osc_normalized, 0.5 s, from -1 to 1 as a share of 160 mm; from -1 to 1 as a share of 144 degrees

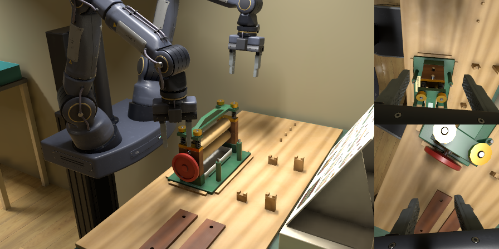R 441 -212 202, 0 0 -100, 82 57 0, 51. L 431 218 272, 0 -17 -99, 100 0 0, 78. Base. Camera 995 -989 691, -50 76 -42, 84 54 -5

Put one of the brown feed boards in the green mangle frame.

[0.457, -0.359, -0.336, 0.001, 0.000, -0.135, -0.16, -0.049, 0.126, 0.094, -0.025, 0.000, 0.000, -0.46, 0.000, 0.000, 0.000]
